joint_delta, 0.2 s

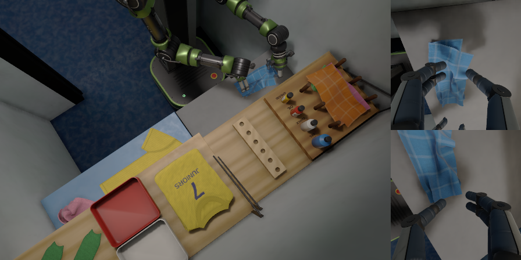R joints -37 5 95 21 -105 50, 435 70 66, 38 10 -92, 91 -22 36, 37, tips 0 -27 146, 12 26 147, -12 26 147. L joints 8 -12 112 14 -59 158, 465 251 68, 6 2 -100, 98 -20 5, 36, tips 0 27 145, 12 -26 147, -12 -26 147. Torso joints 619. Base. Camera 700 -405 1376, -16 10 -98, 57 82 0

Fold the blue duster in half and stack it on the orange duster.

R503513479503490499501t500500500i500500500m500500500 L502507487511499484501t500500500i500500500m500500500
